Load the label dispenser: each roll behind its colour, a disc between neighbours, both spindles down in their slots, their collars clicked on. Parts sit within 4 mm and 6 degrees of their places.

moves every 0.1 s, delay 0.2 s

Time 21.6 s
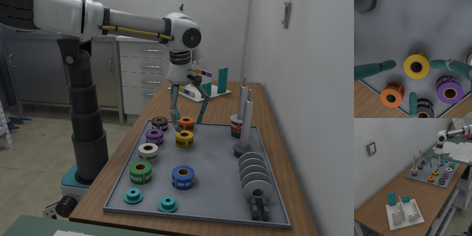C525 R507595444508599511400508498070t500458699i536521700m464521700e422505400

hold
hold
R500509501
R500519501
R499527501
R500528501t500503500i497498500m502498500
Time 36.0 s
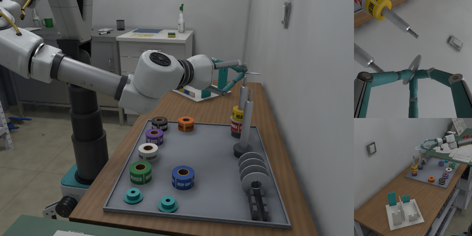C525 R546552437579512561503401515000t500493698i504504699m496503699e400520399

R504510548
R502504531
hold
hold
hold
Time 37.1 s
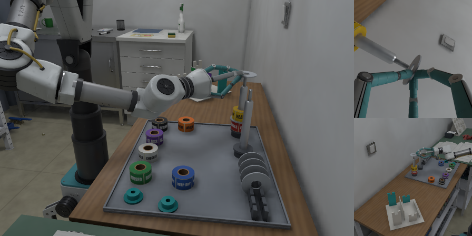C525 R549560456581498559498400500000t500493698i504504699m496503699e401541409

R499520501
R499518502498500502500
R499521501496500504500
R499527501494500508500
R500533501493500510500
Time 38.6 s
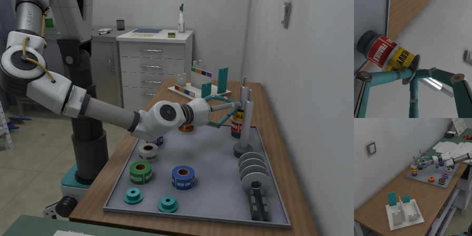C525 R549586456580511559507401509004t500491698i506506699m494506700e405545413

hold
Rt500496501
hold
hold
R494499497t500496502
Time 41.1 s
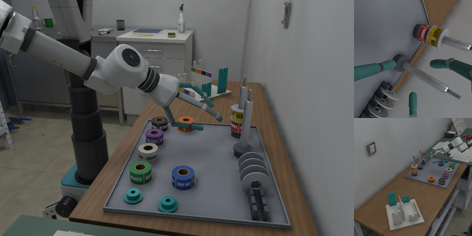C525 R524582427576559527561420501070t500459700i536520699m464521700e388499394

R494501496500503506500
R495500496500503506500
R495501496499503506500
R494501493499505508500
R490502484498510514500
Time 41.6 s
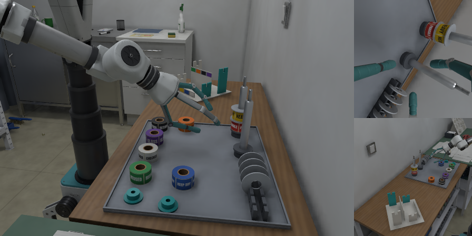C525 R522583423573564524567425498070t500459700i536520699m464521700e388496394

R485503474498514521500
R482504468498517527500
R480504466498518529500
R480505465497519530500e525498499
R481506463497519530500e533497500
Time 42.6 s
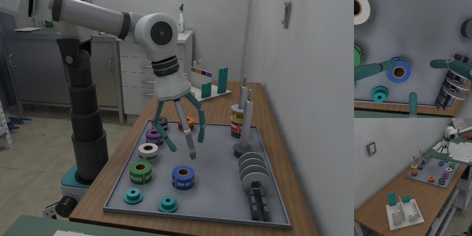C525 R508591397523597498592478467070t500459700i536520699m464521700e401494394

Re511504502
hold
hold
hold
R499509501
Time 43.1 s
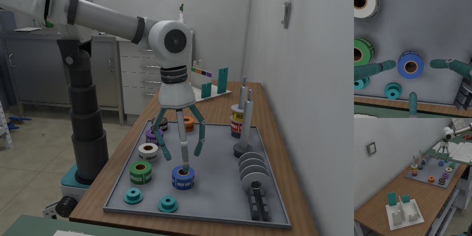C525 R505595393512599496591488460070t500459700i536520699m464521700e408495395

R499519501
R498527502
R499528501t500503500i497499500m503498500
R499524501t500505500i496498500m504497500
R499519502t500505500i496498500m505497500
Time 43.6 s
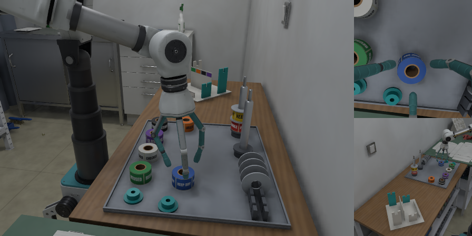C525 R505602393511599495591488460070t500459700i536520699m464521700e410496396

R499511502t500506500i496498500m505497500
Rt500506500i496498500m505498500
R499500501t500506500i496498500m505497500
Rt500501500i496497500m505497500
Ri500499500m500499500
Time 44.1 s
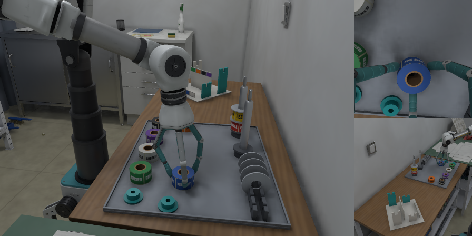C525 R505608393511599495591488460055t500467700i530517700m471517700e412498396

Rt500506498i494497498m506496498
Rt500512497i488494497m512493496
Rt500515496i483491496m517490495
R499490501m517490495
R499474501i484490496
R503457506500499500500
R508445514500496500500
R517443526500492501500e509487501
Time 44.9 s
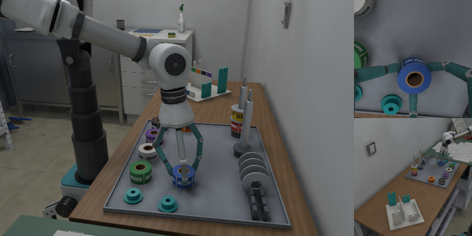C525 R505606393512599495591487460051t500470699i528517699m472517699e411498396

R526446536499488501500e518486503
R532451544499486500500
R535455548500485500500
R536457549500484500500
R536457550500484501500
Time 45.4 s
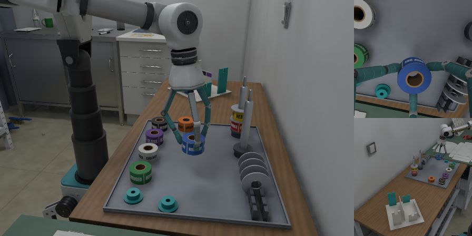C525 R512585403512599496595487471051t500470699i528517699m472517699e414493396

R536457551500483500500
R536457551500484500500
R536457551500484500500e540485518
R536458550500484500500e542484520
R537459551500484500500e543484524
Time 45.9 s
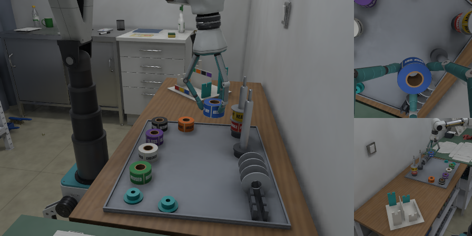C525 R527569423513599499599487493051t500470699i528517699m472517699e429489401

R538463553500485500500e545484528
R539469555500487500500
R541477557500490500500
R538486553
R533494546500497499500
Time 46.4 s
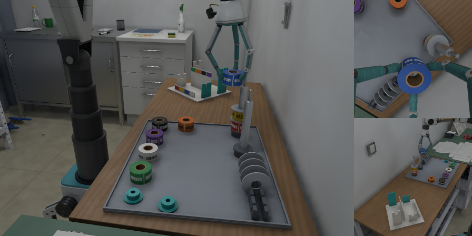C525 R542554443512599502598488514051t500470699i528517699m472517699e447482412

R523499533
R512500519500499499500
R504499509
hold
hold
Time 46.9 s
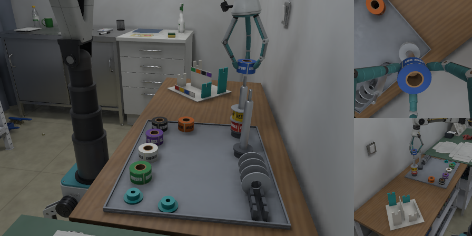C525 R555551460512599502597488519051t500470699i528517699m472517699e460481424

hold
R499510501501500499500
R498522500
R498530500501500499500e497513496
R498531500
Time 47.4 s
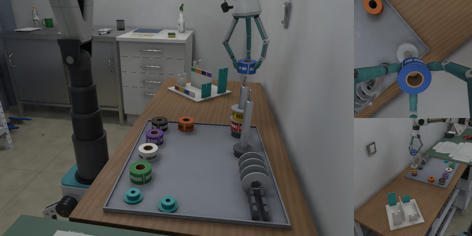C525 R555552461513599503597487520051t500470699i528517699m472517699e461481424

R499525501
R499521502
R499522502
R499527501
R499536501
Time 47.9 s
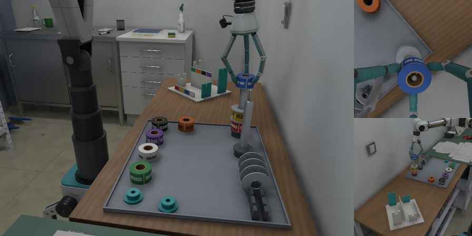C525 R555564461513599504597486519051t500470699i528517699m472517699e460486423

R499543501t500512498i483491496
R499539501e502517503
R499530501t500509499i487493497m512492497
R499516502t500503499i496498499m504497499
Rt500500499i501500500m500501500
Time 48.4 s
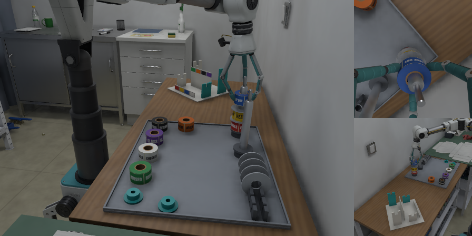C525 R555579460513599504597487519051t500469699i528517699m472516699e461493423

Rt500499499i501501500m499501500
Rt500499500i502501500m499501500
Rt500498500i502501500m498501500
Rt500494500i505503500m495503500
Rt500492500m494503500
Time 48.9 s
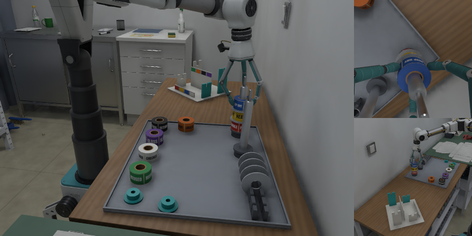C525 R555582461513599504597486519056t500467699i530518699m470518699e461495424

Rt500494501i504502500
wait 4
R499499501
R498499500
hold
hold
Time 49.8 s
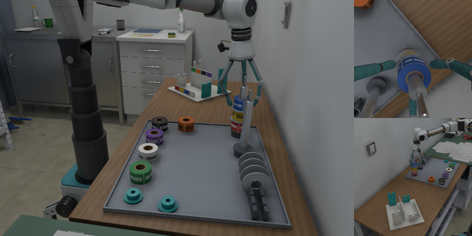C525 R555582461513599504597486519069t500459700i535521699m464521699e461495424

R499499501
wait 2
R497483501
R492467500
R479452497
R465449493499499500500t500503500i498499500m502499500
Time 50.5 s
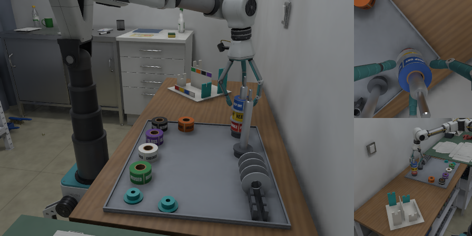C525 R555580460513599504597486519069t500459700i536521699m464521699e461494423

R455458481496493498500t500509500i493496500m507496500e460482466
R453472468493485496500t500512500i490494500m510494500e451486463
R459493456490478493500t500512500i490494500m510494500
R468508449487473492500t500513500i490494500m510494500
R476520445486470491500t500512500i490494500m510494500
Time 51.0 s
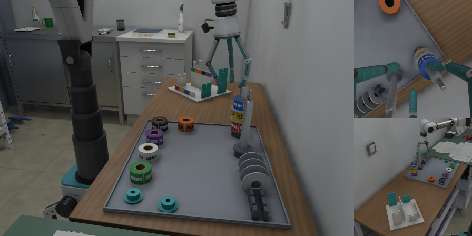C525 R541565453517599500594484529051t500469700i528516699m472516699e449487413

R481524442485468490500t500506500i491495500m509495500
R485525438485468490500t500503500i496498500m504497500
R488525435484468490500t500503499m502499499
R492525433485469490500t500507498i494496498m506496498e455508485
R496524432485470490500t500501500i499499500m501500500e458506488
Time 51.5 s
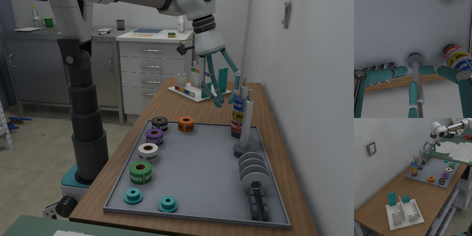C525 R534572429532595492571482568023t500482700i516509699m484509699e428491401

R499524431486471490500t500498501e464506491
R501523431486471490500e472508494
R504523431486472490500e480507496
R506524433487474490500e490506498
R509525446489480492500
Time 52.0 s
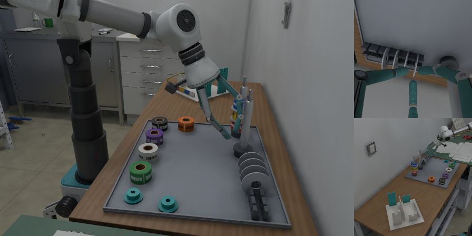C525 R534582401548588491535490593020t500483700i514508699m486509699e413494396

R512522462492486494500
R510515480
hold
R501502498499499499500
hold
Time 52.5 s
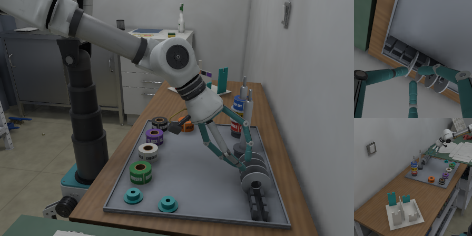C525 R539591383557582494512500599021t500483700i515508699m485509699e412496396

hold
R499498502
R502503502
R508511501
R512518501t500506500i496498500m504498500
R514520501
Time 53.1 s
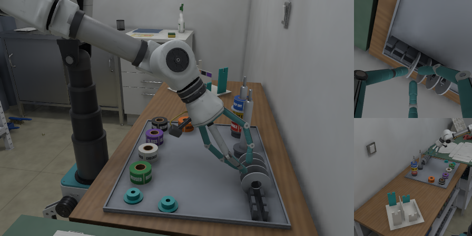C525 R540592382557582493511500599021t500483700i515508699m485509699e413497396

R510515500t500506500i496498500m504498500
R505508501t500506500i496498500m504498500
R502502501t500506500i496498500m503498500
Rt500506500i496498500m504497500
Rt500500499i501500500m504497500
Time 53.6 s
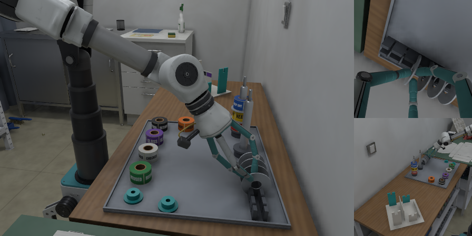C525 R544599382557582494511500599009t500491700i510506699m490506699e419500398

hold
Rt500508497i494495497m505496497
Rt500517494i483490493m513491493
R498496502t500523491i476485489m521486489
R498483502t500523491i478484489m522484488
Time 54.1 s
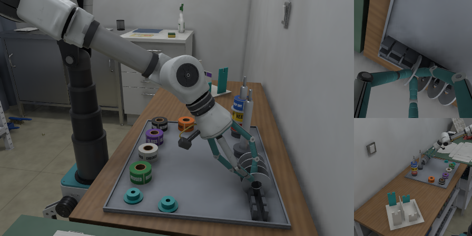C525 R545599382557582494511500599004t500492699i509506699m494505700e420500399

R498466504499499500500t500522491i480484489m521483488
R499450511494496497500t500521491i479484488
R498441521487492494500
R497443531480488490500
R497447538476485488500
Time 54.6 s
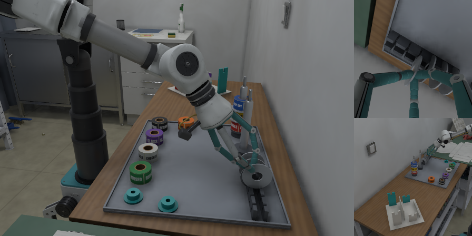C525 R545591382558581493510502599000t500495699i504505698m495505698e417497397

R497454542473483486500
R499456544472482485500m520483488
R498461544472482485500
R498465544472481485500
R498471544472481485500m519482489
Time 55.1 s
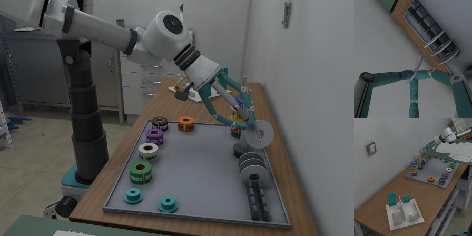C525 R545570395572567481494533594000t500495699i504505698m495505698e405496395

R498476542472481485500
R498482542472482485500
R499486542472482485500e501507501
R499491542472481485500
R499495541472481485500
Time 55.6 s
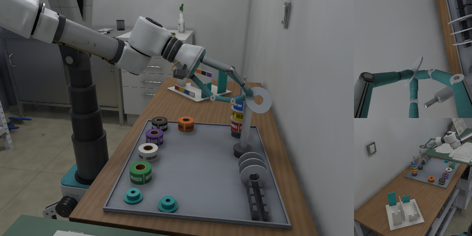C525 R545557411588543480483569571000t500495699i503505698m495505698e401499394

R499501541471481485500
R499505541471481485500
R500508547472481485500
R501509552473482485500t500521492m519481489
R502510561476484487500e528517508
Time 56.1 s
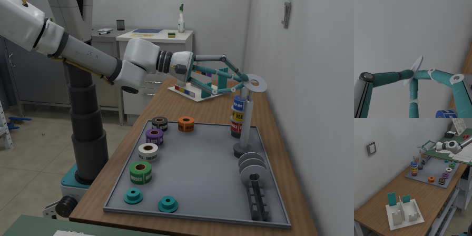C525 R546554428598517492486593534000t500495699i503505698m495505698e404503395

R503510565481488490500
R503507560488492494500
R503505550493495497500
R501502532
R500500517499499499500
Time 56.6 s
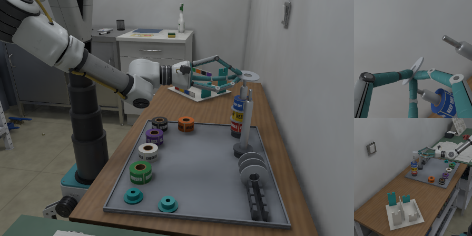C525 R547558452600501509499600502000t500494699i503505698m494504699e414510399

hold
hold
hold
R500508501491500496500
R501518501483500492500i483484490m522485489
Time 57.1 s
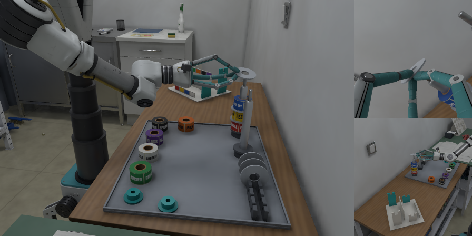C525 R547559460599500511500600500000t500494700i501505697m493503699e418513401

R501527501482500492500t501522491m523488489
R501530502487500494500e515516510
R500526501e512512508
R499520502497500500500m524489488
R499515501499500504500
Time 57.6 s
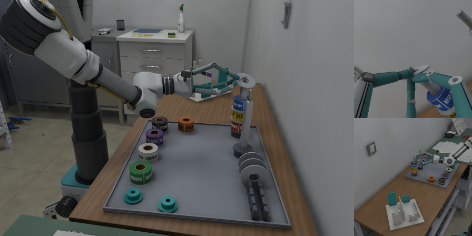C525 R548565460599494512508598484001t500494700i497505696m492501699e422518403

R499514501499500508500
R499514501499500509500
R499516501499499508500t500516494i489488494m519492492
R499514500t500506498i496496498m507497498
Rt500501500i500500499m499500500
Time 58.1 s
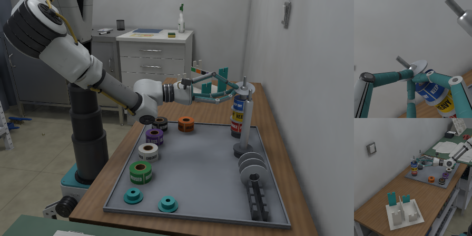C525 R548573460599499512503598481001t500494700i497505696m492501699e423519404

Rt500501499i500501499
Rt500503498i501501499m498502499
R501503501t500504498i502501500
Rt500504498i502501500m498503500
Rt500505498m499501500
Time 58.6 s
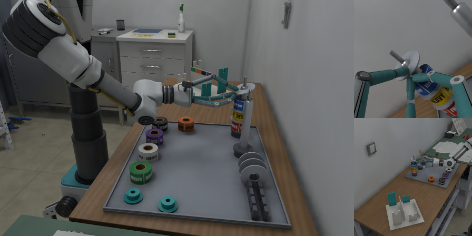C525 R547576459599503513500598481008t500485701i499507696m490501699e423519404

Rt500507497
Rt500508497
Rt500509497
Rt500509498
Rt500510498
Rt500511498
Rt500511497
R496502500t500511497
R489502500t500512497
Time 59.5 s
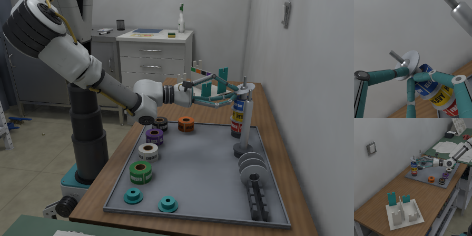C525 R548576460599503513500598481010t500486700i501507696m488503699e423519404

R481497499500501504500t500504497i509502502m496504500
R474488498500501508500t500497497i516505503m492508501
R466479495502502514500t500489497i521507503m487511501
R459472489503503521500t500479500i520508502m486511500
R452477483504504528500t500477502i519508501m485510500
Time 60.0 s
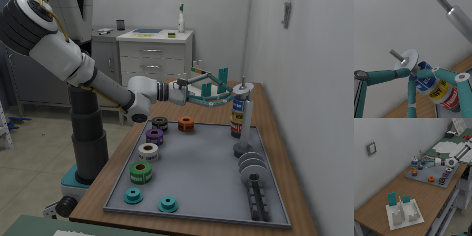C525 R542575459599508512494598481020t500486698i512511698m483508699e419517402

R450489478504505532500t500483502i514507501m488507500
R451500477505505533500i508504500
R455507476505505532500m497502500
R457510475505504531500
R458512475505504531500i501500500
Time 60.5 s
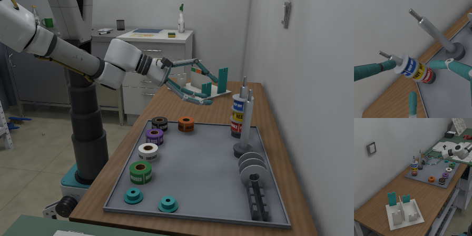C525 R523572449589545507456589487069t500459700i535521700m464520700e398502395

R458513474505504531500
R457515474504505532500
R455516473504505534500
R453517473505505535500
R453518473505505536500
